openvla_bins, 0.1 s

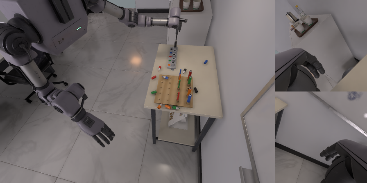R -170 191 699, 10 63 77, 88 31 -36, 96, tips 15 -12 123, 26 105 124, 5 106 125, -16 106 122, -40 102 103. L 345 -513 1266, 10 63 77, -39 74 -55, 45, tips 15 -16 125, 23 -77 125, 5 -77 125, -11 -40 66, -27 -38 60. Base. Camera 849, -10 -63 -77

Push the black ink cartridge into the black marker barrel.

128 128 128 128 128 128 255 128 128 128 128 128 128 128 128 128 128 128 128 128 128 128 129 134 135 128 128 128 124 128 128 128 128 128 128 128 128 128 128 128 128 128 128 128 128 128 128
